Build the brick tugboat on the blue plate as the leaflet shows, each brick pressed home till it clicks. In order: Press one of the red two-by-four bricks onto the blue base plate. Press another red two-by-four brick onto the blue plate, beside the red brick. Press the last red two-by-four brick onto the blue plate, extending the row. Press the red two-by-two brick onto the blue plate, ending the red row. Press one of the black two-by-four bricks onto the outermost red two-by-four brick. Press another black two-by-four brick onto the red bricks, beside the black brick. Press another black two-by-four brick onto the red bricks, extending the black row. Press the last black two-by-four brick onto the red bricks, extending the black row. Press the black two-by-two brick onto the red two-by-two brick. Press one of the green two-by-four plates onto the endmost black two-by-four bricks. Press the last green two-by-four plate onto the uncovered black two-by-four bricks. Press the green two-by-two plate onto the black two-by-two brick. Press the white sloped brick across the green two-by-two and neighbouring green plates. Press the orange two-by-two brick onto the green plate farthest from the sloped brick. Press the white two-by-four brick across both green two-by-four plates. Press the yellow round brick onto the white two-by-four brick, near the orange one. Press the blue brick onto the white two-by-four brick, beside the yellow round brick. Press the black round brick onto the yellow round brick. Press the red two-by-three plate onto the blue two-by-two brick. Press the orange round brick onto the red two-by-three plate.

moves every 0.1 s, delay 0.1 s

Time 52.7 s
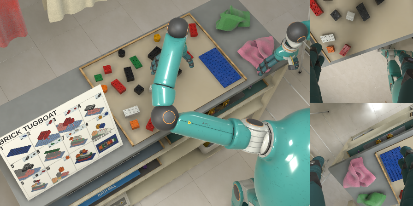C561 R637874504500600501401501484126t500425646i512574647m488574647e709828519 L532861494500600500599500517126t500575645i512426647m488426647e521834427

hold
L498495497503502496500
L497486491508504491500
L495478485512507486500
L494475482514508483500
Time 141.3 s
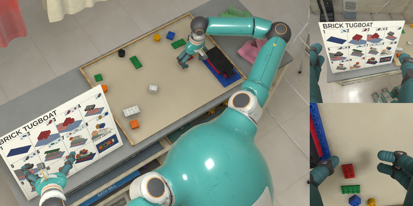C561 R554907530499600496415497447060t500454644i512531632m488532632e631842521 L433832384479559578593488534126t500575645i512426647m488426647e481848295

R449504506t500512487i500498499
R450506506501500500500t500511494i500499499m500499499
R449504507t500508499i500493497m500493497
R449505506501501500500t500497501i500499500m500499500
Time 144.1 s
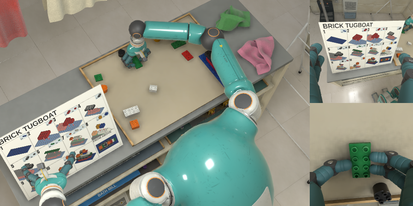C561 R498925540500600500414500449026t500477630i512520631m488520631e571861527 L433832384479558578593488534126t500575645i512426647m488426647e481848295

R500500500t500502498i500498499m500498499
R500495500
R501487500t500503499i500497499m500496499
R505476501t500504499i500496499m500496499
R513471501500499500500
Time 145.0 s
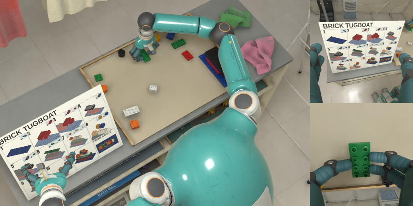C561 R509912541500600500414500449025t500477630i512519631m488519631e583853530 L433832384479558578593488534126t500575645i512426647m488426647e481848295

R551501505
R551499506500499499500
R551499506500499499500
R551498506500499500500
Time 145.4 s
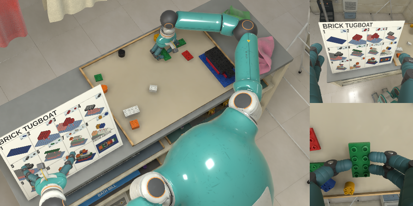C561 R534911542500600500416500446025t500477630i512519631m488519631e610849529 L433832384479558578593488534126t500575645i512426647m488426647e481848295

R551499506500499500500
R551499506
R551499506499499499500
R550499506
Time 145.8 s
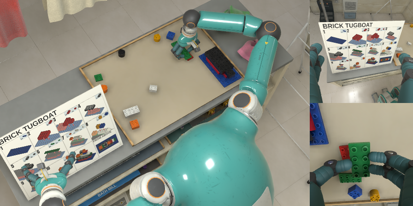C561 R553910544500600500416499446025t500477630i512519631m488519631e625845525 L433832384479558578593488534126t500575645i512426647m488426647e481848295

R548499505500498500500
R544499505
R537499505
R530500504
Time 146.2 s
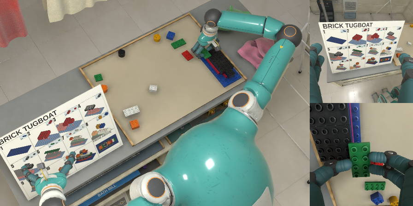C561 R574910545500600499417499444025t500477630i512519631m488519631e640837515 L433832384479558578593488534126t500575645i512426647m488426647e481848295

R522500503
R514499501
R507500501500499499500
hold
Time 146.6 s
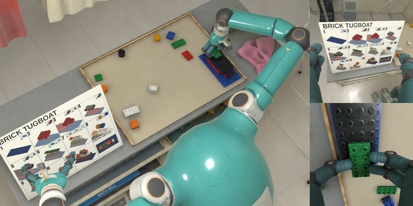C561 R584909546500600499417499444025t500477630i512519631m488519631e646833509 L433832384479558578593488534126t500575645i512426647m488426647e481848295

hold
R500500500
hold
R500504500500501500500
R500509501501502501500
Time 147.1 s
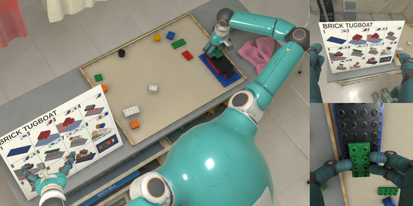C561 R584910546500600499418500443025t500477630i512519631m488519631e646833509 L433832384479558578593488534126t500575645i512426647m488426647e481848295

R500509501
R500505500
hold
hold
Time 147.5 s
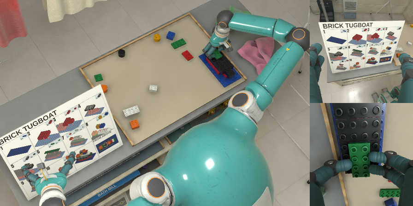C561 R584912546500600500417500445025t500477630i512519631m488519631e646833509 L433832384479558578593488534126t500575645i512426647m488426647e481848295

hold
R499502499
R500501499
hold
R499501500
hold
R499503500
R500505500
R500506500
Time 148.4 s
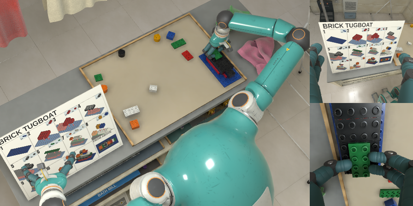C561 R584912546500600500417500445025t500477630i512519631m488519631e646834509 L433832384479558578593488534126t500575645i512426647m488426647e481848295

R500507500
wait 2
R500503500t500506498i500496498m500496498
R500500500t500502500i500499500m500498500
R500499500t500499500i500501500m500501500
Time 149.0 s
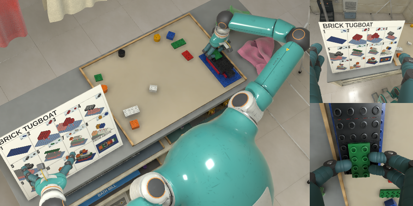C561 R584913546500600500417500445025t500476629i512519630m488519631e646834509 L433832384479558578593488534126t500575645i512426647m488426647e481848295

Rt500497500i500502500m500502500
Rt500496500i500504500m500504500
Ri500506500m500506500
Rt500499500m500505500
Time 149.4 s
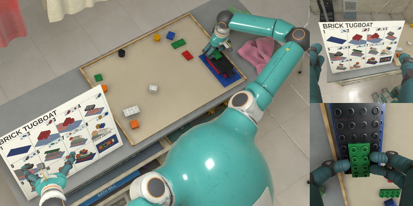C561 R584912546500600500417500444032t500473630i512522631m488522631e646833509 L433832384479558578593488534126t500575645i512426647m488426647e481848295

hold
R500499500
R500494500
R500490500t500506500i500496500m500495500
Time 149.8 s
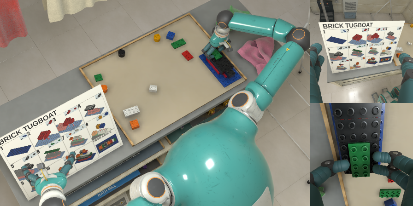C561 R584912546500600500417500444035t500473630i512525631m488525631e646833509 L433832384479558578593488534126t500575645i512426647m488426647e481848295

R502492501t500514500i500488500m500488500
R503497501500501499500i500488500m500488500
R502500501t500500499i500500499m500500499
Rt500500498i500500498m500499498
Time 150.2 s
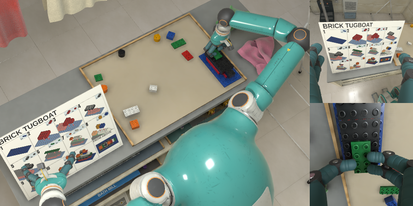C561 R585909546500600500416500445013t500485630i512515631m488515631e646833508 L433832384479558578593488534126t500575645i512426647m488426647e481848295

R500501500t500499500i500496500m500497500
R500502500t500502501i500496501
Rt500504501i500496501
R500502500t500502500i500500499m500499500
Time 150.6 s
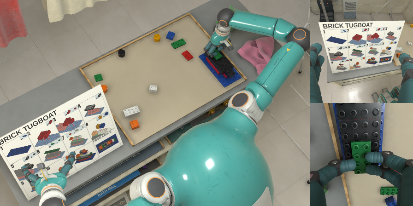C561 R585910546500600500416500445013t500484629i512514631m488513631e646833508 L433832384479558578593488534126t500575645i512426647m488426647e481848295

R500506500t500504498i500498499m500498499
R500511500t500500499i500499500m500499500
R500514500t500501499i500498500m500498499
R501518500t500501500i500498500m500498500
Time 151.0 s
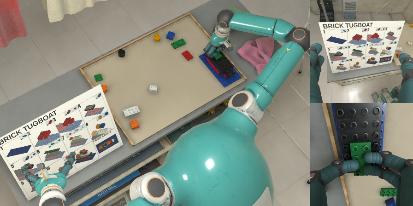C561 R585912546500600500416500445008t500487627i512512629m488511629e646833509 L433832383479558578593488534126t500575645i512426647m488426647e481848295

R501519501
R502518501
hold
hold
R503507501
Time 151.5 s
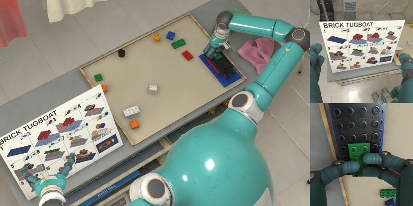C561 R584913546500600501416500445004t500489625i512510626m488509626e646834509 L433832383479558578593488534126t500575645i512426647m488426647e482848295

R503498501t500498503i500502503m500503503
R502495501t500494504i500506504m500507504
R501494500t500492503i500508503m500509503
R500494500
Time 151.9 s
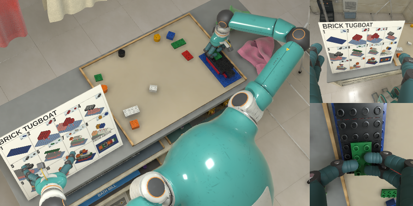C561 R585912547500600500416500445011t500485629i512514630m488513630e646833509 L433832384479559578593488534126t500575645i512426647m488426647e481848295

R500495500
R500493500m500502500
R499490500500499501500t500498500i500502500m500503500
R494490501499496501500t500490500i500510500m500511500
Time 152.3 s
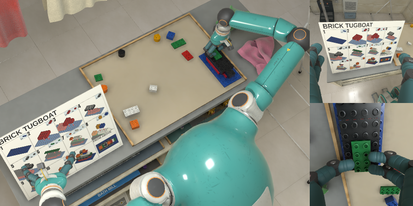C561 R585909546500600500416500445021t500480630i512518631m488518631e646833508 L433832384479558578593488534126t500575645i512426647m488426647e481848295

R488493503499492501500t500484503i500518507m500518507
R480497505499485501500t500483511i500523516m500522516
R474500506498480502500t500484515
R469503506497478502500t500490511
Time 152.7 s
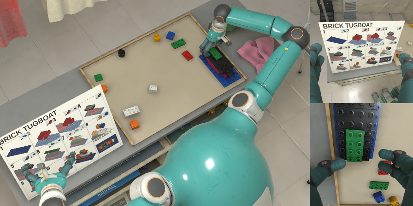C561 R579906548498600498427498432059t500464637i512540643m488539642e644835511 L433832384479558578593488534126t500575645i512426647m488426647e481848295

R466504507497476502500m500502502e473515520
R466505507497475502500
R466504507497474502500
R467505507497475502500t500499500
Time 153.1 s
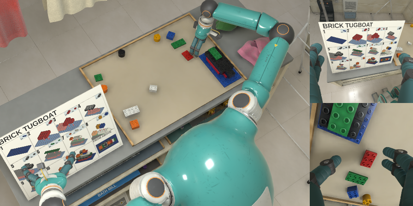C561 R565908552497600492455492411071t500456646i512544647m488544647e633841520 L433832384479559578593488534126t500575645i512426647m488426647e481848295

R468505507497476502500t500499500
R470505506497478501500
R473505505497480501500
R479505504498484500500
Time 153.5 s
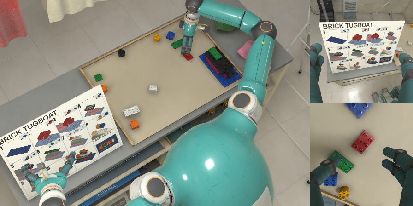C561 R551910555499599486489486402072t500455646i512544647m488544647e619848527 L433832384479559578593488534126t500575645i512426647m488426647e481848295

R486504503499490500500
R493502502500495500500
hold
R500500500500500500500
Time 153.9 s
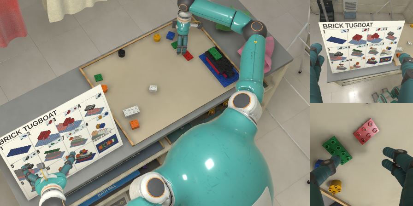C561 R546911556501599484502484401072t500455645i512544647m488544647e611851529 L433832384479558578593488534126t500575645i512426647m488426647e481848295

hold
R501501500500499500500
R503503501500493500500
R505505501500486500500
R506507501500483500500
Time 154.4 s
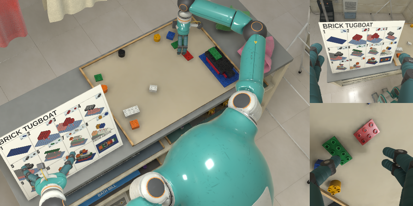C561 R547912556501599484506484401072t500455645i512544647m488544647e611851529 L433832384479558578593488534126t500575645i512426647m488426647e481848295

R506507502500484500500
R504509501500490500500
R501511500
R500510500
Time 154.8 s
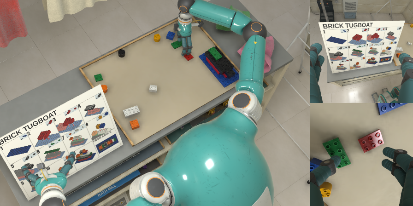C561 R549915557505599485527484405072t500455645i512544647m488544647e611853529 L433832384479558578593488534126t500575645i512426647m488426647e481848295

R500507500
R500504500
R501502500
R505500502
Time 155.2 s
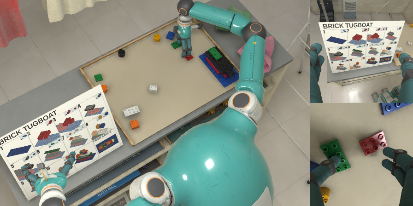C561 R549918557505599485527484405072t500455645i512544647m488544647e611854530 L433832384479558578593488534126t500575645i512426647m488426647e481848295

R510500504
R512500504t500499500
R512500504
R512500504
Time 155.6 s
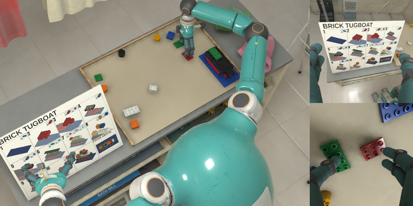C561 R553918558505599485527484405072t500455645i512544647m488544647e614853529 L433832384479558578593488534126t500575645i512426647m488426647e481848295

R512500504
R512500504e507493498
R511500504e508493497
R508500503e506498498
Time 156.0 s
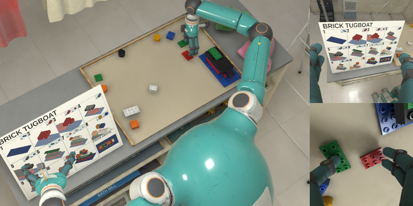C561 R558918559505599485527484405072t500455645i512544647m488544647e617851528 L433832384479558578593488534126t500575645i512426647m488426647e481848295

hold
R500498500500499500500
R498494501501499500500
R496491508503495501500
